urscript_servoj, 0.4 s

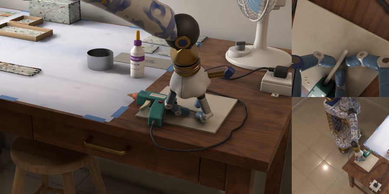R joints 34 73 -18 49 45 46 120, 631 -426 765, 41 -3 -91, -91 8 -41, 22, tips 0 -19 132, 16 10 133, -17 10 133. Torso joints 502. Camera -370 -750 1282, 83 38 -42, 42 -91 2
servoj([0.6014, 1.2820, -0.3224, 0.8508, 0.7910, 0.7982, 2.0859])
rq_move(216)
set_thumb([0.000, -0.019, 0.132])
set_index([0.016, 0.010, 0.133])
set_middle([-0.017, 0.010, 0.133])
set_torso([0.502])

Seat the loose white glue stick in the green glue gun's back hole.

servoj([0.5898, 1.2237, -0.3266, 0.9201, 0.7849, 0.7938, 2.0711])
rq_move(215)
set_index([0.016, 0.009, 0.133])
set_middle([-0.018, 0.010, 0.133])
